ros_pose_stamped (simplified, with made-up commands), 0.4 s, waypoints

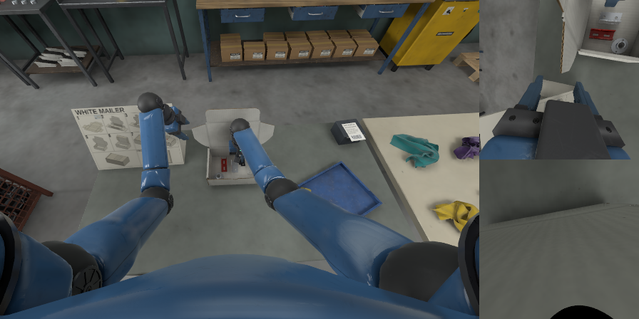R 594 0 52, -1 0 -100, 6 -100 0, 11. L 651 238 197, 30 -25 -92, -95 -5 -29, 63. Base. Head 0 58. Camera 99 0 841, 53 0 -85, 0 -100 0
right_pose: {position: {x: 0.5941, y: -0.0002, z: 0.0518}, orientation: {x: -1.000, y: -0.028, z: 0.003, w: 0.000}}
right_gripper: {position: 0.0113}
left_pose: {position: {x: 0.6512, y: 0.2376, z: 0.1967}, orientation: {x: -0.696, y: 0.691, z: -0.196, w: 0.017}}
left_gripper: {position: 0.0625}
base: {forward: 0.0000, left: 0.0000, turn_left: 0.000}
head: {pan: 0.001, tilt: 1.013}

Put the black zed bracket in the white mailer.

right_pose: {position: {x: 0.5938, y: -0.0010, z: 0.0204}, orientation: {x: -1.000, y: -0.024, z: 0.002, w: 0.001}}
right_gripper: {position: 0.0213}
left_pose: {position: {x: 0.6511, y: 0.2373, z: 0.1968}, orientation: {x: -0.696, y: 0.691, z: -0.196, w: 0.017}}
base: {forward: 0.0001, left: 0.0000, turn_left: 0.000}
